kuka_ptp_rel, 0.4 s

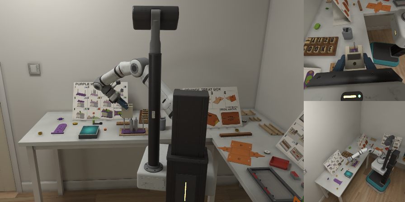R joints -60 45 73 -31 98 -38, 428 406 191, 17 -71 -68, -97 -23 0, 54. Torso joints 443. Base. Camera -1060 16 711, 94 14 -30, 15 -99 1

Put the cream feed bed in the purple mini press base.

PTP_REL {A1 0.02, A2 0.50, A3 0.23, A4 0.04, A5 -0.64, A6 0.36}
GRIP(43.7)
